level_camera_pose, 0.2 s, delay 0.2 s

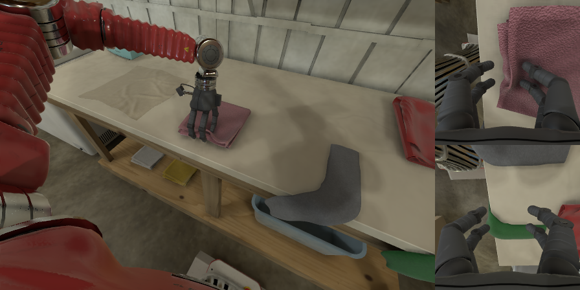R 458 283 159, 0 100 0, 46 0 89, 70, tips 18 -43 147, 18 43 147, -18 43 147, -18 -43 147. L -47 409 422, -9 97 -21, 35 23 91, 47, tips 18 32 146, 18 -31 147, -18 -31 147, -18 32 146. Camera 440, 0 75 67, 100 0 0
R614571290500600500546500589070t500500500i500500500m500500500r500500500 L488602356491597479535523591047t500500500i500500500m500500500r500500500

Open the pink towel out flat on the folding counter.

L488604354496599491536510593030t500491498i500516496m500516496r500486498
